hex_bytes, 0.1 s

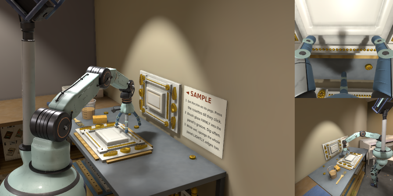R -113 680 1755, 2 100 -1, 2 1 100, 142, tips 0 -82 147, 70 41 146, -70 41 147. Base. Camera 755, 0 27 96, 100 -1 0

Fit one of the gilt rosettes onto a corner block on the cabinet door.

7B57C47AD7FF7FF7E311180082D80D7C77E380D8397E380E800800800
